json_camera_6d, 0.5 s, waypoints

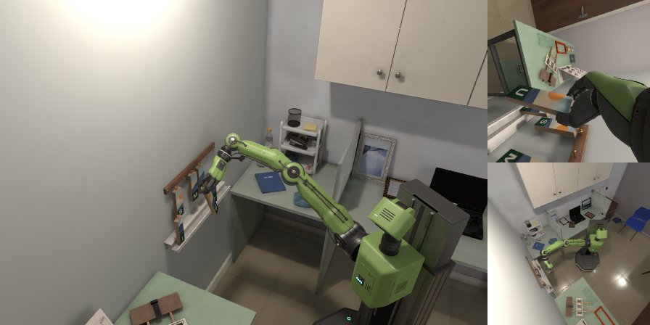R -164 100 1631, -66 61 45, -3 57 -82, 44, tips 24 28 125, 21 83 126, 4 90 125, -10 38 59. Base. Camera 2050, 1 -82 -57
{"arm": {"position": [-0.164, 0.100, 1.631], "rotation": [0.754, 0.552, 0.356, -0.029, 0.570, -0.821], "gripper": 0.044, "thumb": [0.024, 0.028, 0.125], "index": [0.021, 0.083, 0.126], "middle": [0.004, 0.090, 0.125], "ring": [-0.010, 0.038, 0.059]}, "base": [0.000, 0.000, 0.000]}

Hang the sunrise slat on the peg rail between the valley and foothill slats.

{"arm": {"position": [-0.219, 0.085, 1.669], "rotation": [0.661, 0.726, 0.189, -0.354, 0.523, -0.775], "gripper": 0.028, "thumb": [0.024, 0.038, 0.122], "index": [0.021, 0.071, 0.125], "middle": [0.004, 0.089, 0.125], "ring": [-0.010, 0.038, 0.059]}, "base": [0.000, 0.000, 0.000]}
